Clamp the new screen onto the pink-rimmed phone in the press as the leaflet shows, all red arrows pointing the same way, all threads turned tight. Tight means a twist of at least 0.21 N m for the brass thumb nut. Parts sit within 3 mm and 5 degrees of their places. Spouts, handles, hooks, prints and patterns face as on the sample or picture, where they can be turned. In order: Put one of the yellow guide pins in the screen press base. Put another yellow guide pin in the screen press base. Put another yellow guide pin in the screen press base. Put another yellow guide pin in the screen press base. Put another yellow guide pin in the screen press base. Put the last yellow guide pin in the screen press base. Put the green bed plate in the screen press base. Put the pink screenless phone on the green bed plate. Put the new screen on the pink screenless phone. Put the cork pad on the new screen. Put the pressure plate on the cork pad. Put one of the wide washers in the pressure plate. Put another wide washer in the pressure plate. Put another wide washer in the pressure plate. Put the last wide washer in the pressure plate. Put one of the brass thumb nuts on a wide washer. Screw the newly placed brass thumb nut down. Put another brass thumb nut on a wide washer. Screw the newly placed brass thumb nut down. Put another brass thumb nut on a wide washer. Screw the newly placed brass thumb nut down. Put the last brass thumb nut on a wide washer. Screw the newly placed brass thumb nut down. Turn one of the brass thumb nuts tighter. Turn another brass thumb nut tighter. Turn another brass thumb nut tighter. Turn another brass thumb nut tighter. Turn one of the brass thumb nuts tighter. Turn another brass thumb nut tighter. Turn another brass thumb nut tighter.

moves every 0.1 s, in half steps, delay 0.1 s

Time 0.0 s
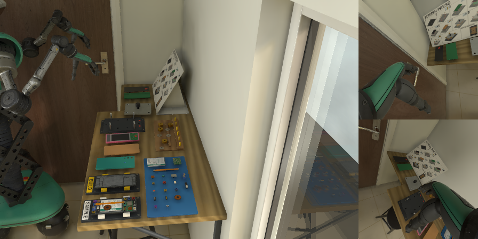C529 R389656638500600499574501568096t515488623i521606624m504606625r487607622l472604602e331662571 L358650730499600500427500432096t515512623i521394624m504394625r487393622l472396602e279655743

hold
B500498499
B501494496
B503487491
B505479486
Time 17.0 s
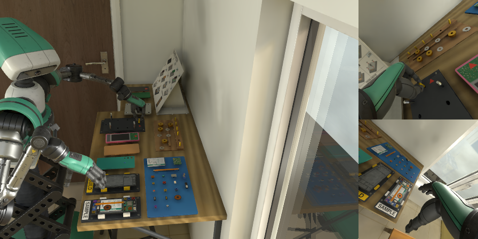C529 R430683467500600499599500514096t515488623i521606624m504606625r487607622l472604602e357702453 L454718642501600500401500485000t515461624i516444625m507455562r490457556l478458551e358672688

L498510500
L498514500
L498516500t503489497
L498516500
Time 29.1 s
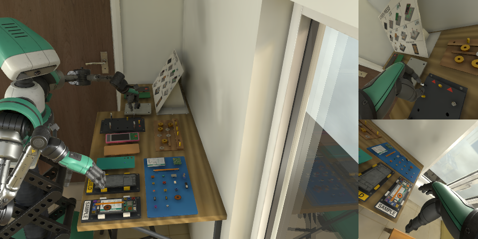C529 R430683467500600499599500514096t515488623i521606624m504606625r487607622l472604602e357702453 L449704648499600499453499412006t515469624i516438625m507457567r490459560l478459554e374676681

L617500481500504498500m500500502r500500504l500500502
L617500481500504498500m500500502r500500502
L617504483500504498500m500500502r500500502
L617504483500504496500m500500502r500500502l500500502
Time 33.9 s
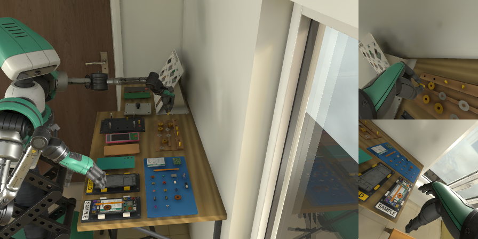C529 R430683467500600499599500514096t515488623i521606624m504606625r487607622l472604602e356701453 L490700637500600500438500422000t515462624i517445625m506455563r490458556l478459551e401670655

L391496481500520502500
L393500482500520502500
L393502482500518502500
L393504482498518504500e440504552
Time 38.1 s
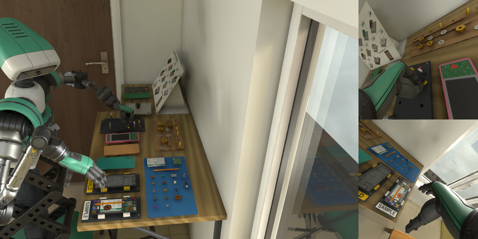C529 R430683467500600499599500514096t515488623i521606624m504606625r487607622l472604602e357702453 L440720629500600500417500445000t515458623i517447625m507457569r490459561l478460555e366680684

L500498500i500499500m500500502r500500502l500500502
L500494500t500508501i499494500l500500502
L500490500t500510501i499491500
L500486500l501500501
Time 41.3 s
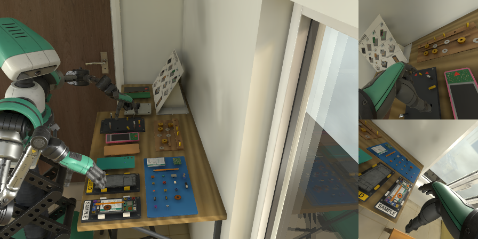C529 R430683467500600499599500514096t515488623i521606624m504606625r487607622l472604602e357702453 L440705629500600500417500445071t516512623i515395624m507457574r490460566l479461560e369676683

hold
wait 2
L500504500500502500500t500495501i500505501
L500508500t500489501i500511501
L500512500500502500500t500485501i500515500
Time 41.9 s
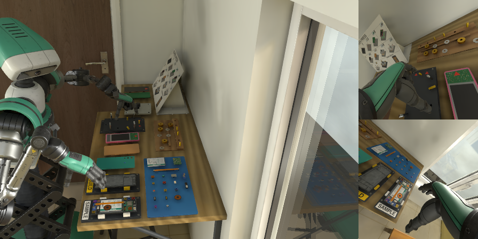C529 R430683467500600499599500514096t515488623i521606624m504606625r487607622l472604602e357702453 L440706629500600500416500445070t515511623i515396624m507457574r490460566l479461560e369676683

L500510498500504500500t500487497i500513494
L500510498t500489491i500513486
L500510500500502500500t500487483i500512484
L500512500500502500500i501510489
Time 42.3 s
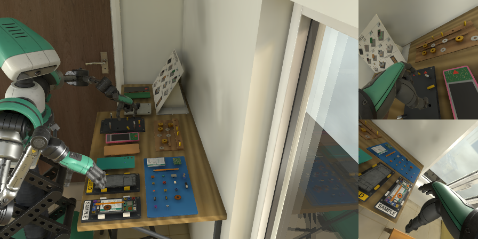C529 R430683467500600499599500514096t515488623i521606624m504606625r487607622l472604602e357702453 L440708629500600500415500447042t516493621i516416619m507457574r490460566l479461560e368677684

L500512500500504500500t500490490i501510495
L500510498t501489497i501509499
L500510500500504500500t501490499i501511500
L500510498t502490500i501505500
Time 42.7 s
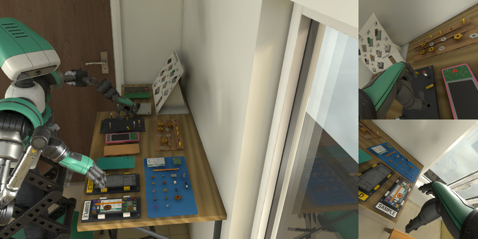C529 R430683467500600499599500514096t515488623i521606624m504606625r487607622l472604602e357702453 L440710629500600500414500449022t516480607i517429608m507457574r490460566l479461560e367678684

L500510500500504500500t501494500i501504500
L500510498t500499500
L500512500500502500500t499505499i500505499m500500499r500500499l500500499
L500512498500504500500t500503500i500501500m499500500r499500500l499500500
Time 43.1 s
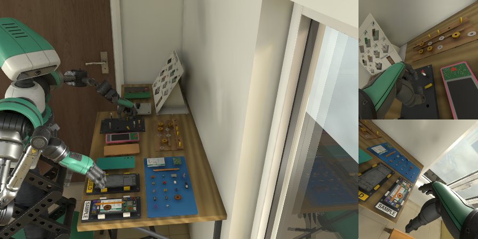C529 R430683467500600499599500514096t515488623i521606624m504606625r487607622l472604602e357702453 L440713629500600500413500451010t518471607i518435608m507457574r490460566l479461560e366678684

L500510500t500498500l499500500
L500510500500502498500t500497499i500501499l500500499
L500510500500502498500t500498500i500499500m500500501l501500500
L500510498500504500500t500499500i500501500r501500500
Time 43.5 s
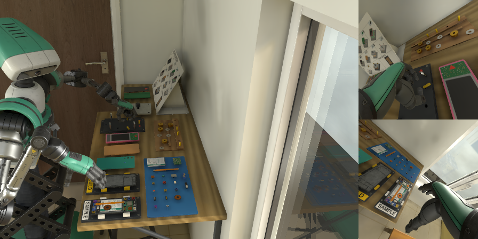C529 R430683467500600499599500514096t515488623i521606624m504606625r487607622l472604602e357702453 L440715629500600500412500453010t517472607i518437608m506457574r490460566l478461559e365679684

L500510498t500497499i500502499m500500499r501500499l501500499
L500510500500504500500t501498500i500499500m500499500r501500500l500500501
L500510500i500499500l500500501
L500510500500504500500t500500501m500500501r500500501l500500501
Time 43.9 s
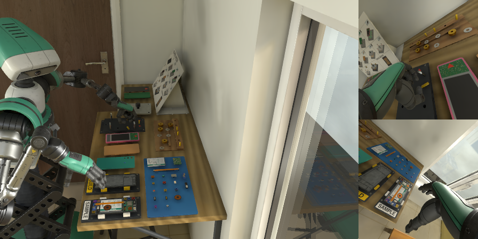C529 R430683467500600499599500514096t515488623i521606624m504606625r487607622l472604602e357702453 L440717628500600500411500455007t517470606i518438607m506457574r491460566l479461559e365679685

L500510498
hold
L500502500
L500500500e500492502
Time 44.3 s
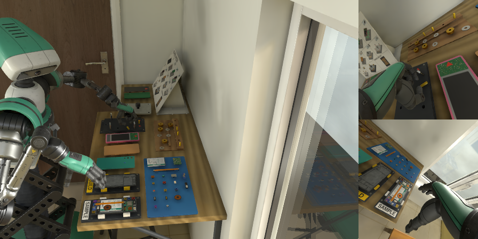C529 R430683467500600499599500514096t515488623i521606624m504606625r487607622l472604602e357702453 L440719628500600500410500456008t517469607i518436607m506457574r491460566l479461560e364679685

hold
hold
hold
hold
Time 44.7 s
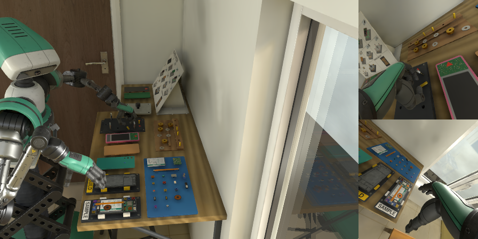C529 R430683467500600499599500514096t515488623i521606624m504606625r487607622l472604602e356701453 L440720628500600500410500456008t517469607i518436607m506457574r491460566l479461560e364678685

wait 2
L500508500
L500516500
L500522500
L500522500
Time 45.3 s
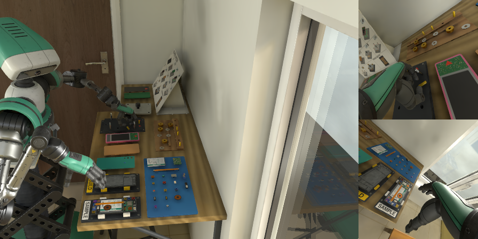C529 R430683467500600499599500514096t515488623i521606624m504606625r487607622l472604602e356701453 L440722628500600500410500456008t517469607i518436607m506457574r491460566l479461560e364679685

L500518500
L500512500
L500506500
hold
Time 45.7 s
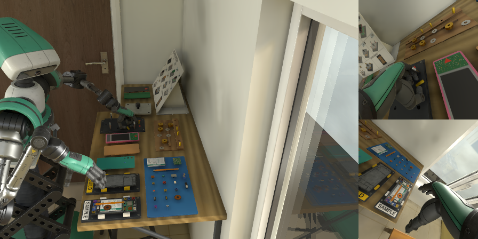C529 R430683467500600499599500514096t515488623i521606624m504606625r487607622l472604602e356701453 L440725628500600500410500456008t517469607i518436607m506457574r491460566l479461560e363680684

hold
Lt500497499i500502500
Lt500495500i500504501
Li500505501
Lt500497500i500505500
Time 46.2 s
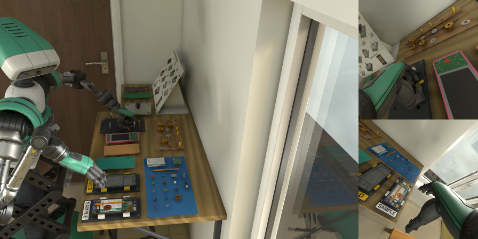C529 R430683467500600499599500514096t515488623i521606624m504606625r487607622l472604602e356701453 L440725628500600500410500456003t517466606i518439608m506457574r491460566l479461560e363680684

Li501505500
Lt500499500i501506500
Lt500498500i501505500
Lt500499500
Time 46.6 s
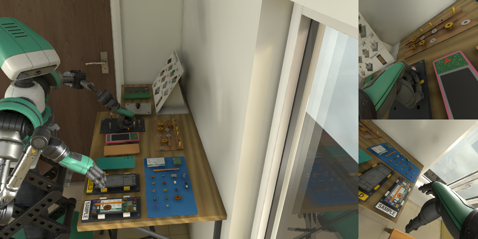C529 R430683467500600499599500514096t515488623i521606624m504606625r487607622l472604602e356701453 L440725628500600500410500456000t517464607i519445608m506457574r491460566l479461560e363680684

Lt500500498i500502498m500500499r499500499l500500499
Lt500498497i500503497m500500497r500500497l500500497
Lt501498498l501500497
Lt501496499i501504499m500500497r500500497
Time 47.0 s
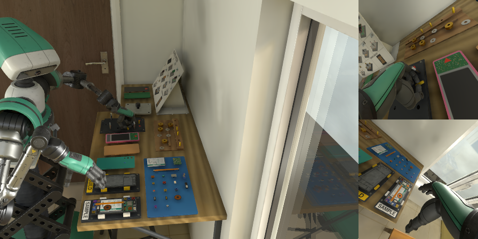C529 R430683467500600499599500514096t515488623i521606624m504606625r487607622l472604602e356701453 L440725628500600500410500456000t517464605i519446607m506457572r490460564l479461558e363680684

Lm500500497r500500497l501499497
Lm500500497
Lm500500497r500500497
Lm500500497r500500497l500500498
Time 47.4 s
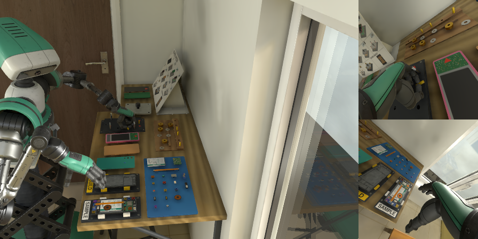C529 R430683467500600499599500514096t515488623i521606624m504606625r487607622l472604602e356701453 L440725628500600500410500456000t518464606i519446608m506457569r490460561l479460555e363680684

hold
L500498500m500499497r499499498l500499498
L500482500
L500462500
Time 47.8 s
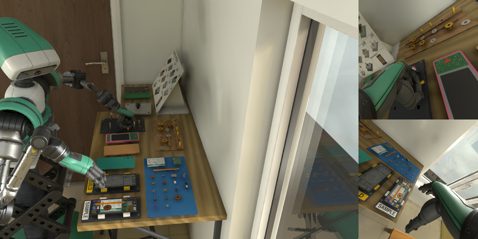C529 R430683467500600499599500514096t515488623i521606624m504606625r487607622l472604602e356701453 L440725628500600500410500456000t518464606i519446608m506456565r490460558l479459553e363680684

L500452500502506500500t500495498i500504497r500498499
L500454500506514502500
L500468498510522504500
L500482498512530504500
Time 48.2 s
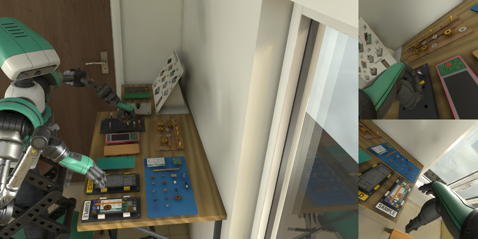C529 R430683467500600499599500514096t515488623i521606624m504606625r487607622l472604602e356701453 L440716628499600503407500462000t517464606i519446608m506456565r490458557l479459552e364678685

L500490498514532505500
L500492498514532503500
L500492496514532503500
L498492498514532501500
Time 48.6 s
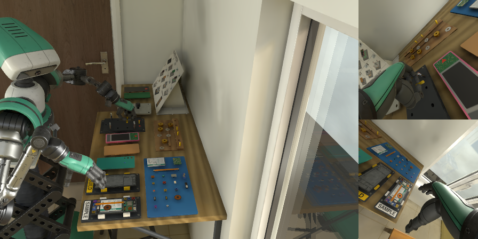C529 R430683467500600499599500514096t515488623i521606624m504606625r487607622l472604602e356701453 L440714628498599513401500484000t517464606i519446608m506456565r490458557l479459552e364676686

L498490498514532501500
L498490498514534501500
L498490498514534499500
L498492498514532497500
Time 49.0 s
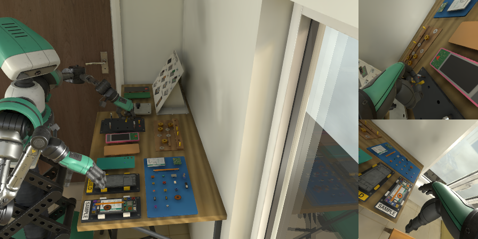C529 R430683467500600499599500514096t515488623i521606624m504606625r487607622l472604602e356701453 L440712628502597523400500509000t517464606i519446608m506456565r490458557l479459552e363674687

L498492498514532497500
L498492498514532497500e490484508
L498492498514532495500e486480509
L498490498514532495500e484486507
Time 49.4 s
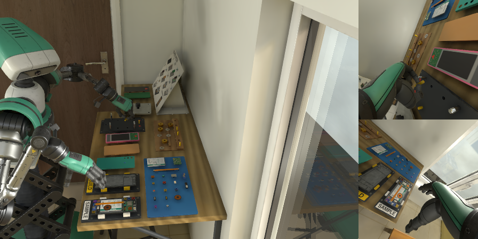C529 R430683467500600499599500514096t515488623i521606624m504606625r487607622l472604602e357702453 L440710628511594532405500531000t517464606i519446608m506456565r490458557l479459552e360672688

L498490500514532495500
L496492500512532493500
L498492500512532493500
L498492500512532493500
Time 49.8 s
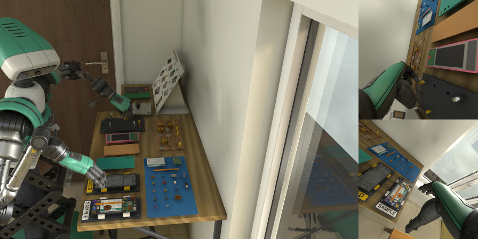C529 R430683467500600499599500514096t515488623i521606624m504606625r487607622l472604602e356701453 L440708628524590537415500553000t517464606i519446608m506456565r490458557l479459552e356669690

L498492500510532490500
L498492500510532488500
L498492500510532488500
L498492500510532490500
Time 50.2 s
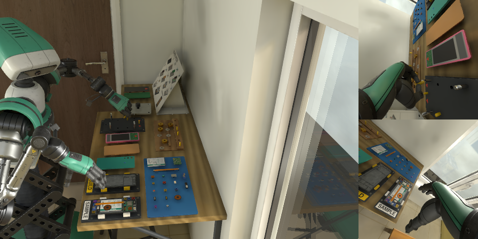C529 R430683467500600499599500514096t515488623i521606624m504606625r487607622l472604602e356701453 L441706628539584538430501571000t517464606i519446608m506456565r490458557l479459552e351666691

L500494500508532488500
L504496500508532488500
L504500502506532488500t501496499i501505497
L504504502507534486500
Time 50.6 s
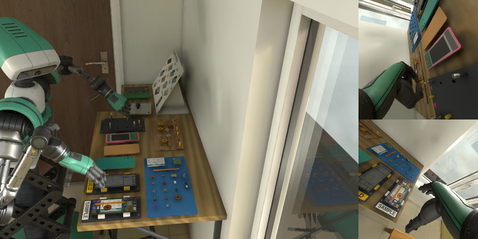C529 R430683467500600499599500514096t515488623i521606624m504606625r487607622l472604602e357701453 L442705627553578532448500586000t517464606i519446608m506456565r490458557l479459552e345663692

L502506502507534486500
L500508502507532486500
L500510502505532486500
L500510504503532486500
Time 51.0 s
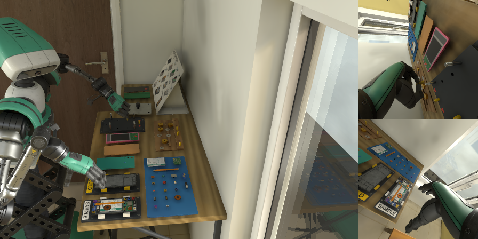C529 R430683467500600499599500514096t515488623i521606624m504606625r487607622l472604602e356701453 L442706627567571521470500595000t518464606i519446608m506456565r490458557l479459552e340660693

L500510504503532484500
L500510506503532484500
L500510506503532484500
L502510506503532484500
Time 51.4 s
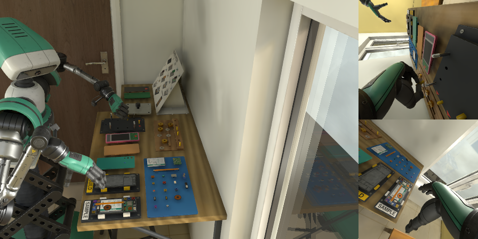C529 R430683467500600499599500514096t515488623i521606624m504606625r487607622l472604602e356701453 L442708628577563505493501600000t518464606i519446608m506456565r490458557l479459552e336658693

L502512506501532486500
L502512504499530486500
L500524502499524488500
L500538500500516492500
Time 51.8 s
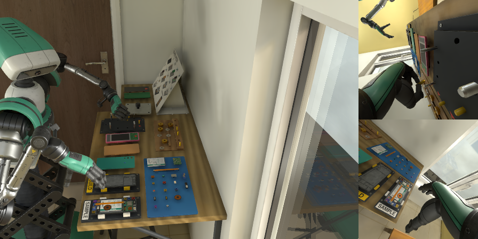C529 R430683467500600499599500514096t515488623i521606624m504606625r487607622l472604602e356701453 L443711628583555487515501599000t518464606i519446608m506456565r490458557l479459552e336659693

L500540500
L500532500
L500516500
L498506500
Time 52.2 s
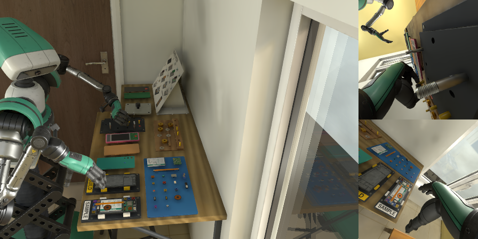C529 R430683467500600499599500514096t515488623i521606624m504606625r487607622l472604602e356701453 L443718628583553483520500598000t518464606i519446608m506456565r490458557l479459552e338661693

hold
hold
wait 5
L500498500500496500500
L500498500500492500500
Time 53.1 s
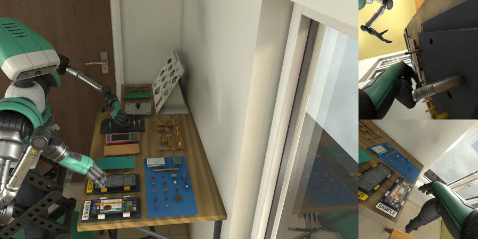C529 R430683467500600499599500514096t515488623i521606624m504606625r487607622l472604602e356701453 L443718628583553483520500598000t518464606i519446608m506456565r490458557l479459552e338662693

L500500500500490500500
L500500498500492500500
hold
hold
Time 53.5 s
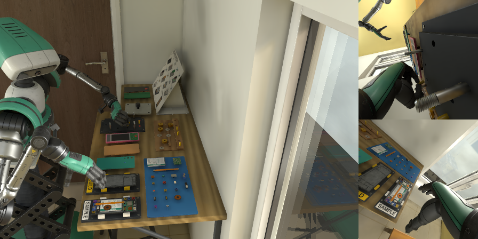C529 R430683467500600499599500514096t515488623i521606624m504606625r487607622l472604602e357701453 L443718628584553488514500599000t518464606i519446608m506456565r490458557l479459552e337661693

hold
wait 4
L500506498
L500514496
L500514498
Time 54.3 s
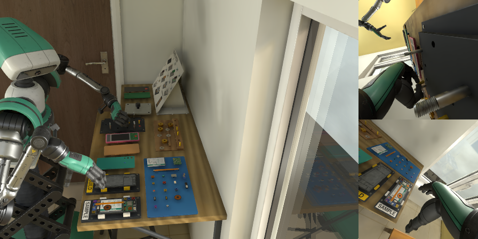C529 R430683467500600499599500514096t515488623i521606624m504606625r487607622l472604602e356701453 L443719627584553488514500599000t518464606i519446608m506456565r490458557l479459552e337661693

L500508500
L500506500
L498506500t499497498
L498504500
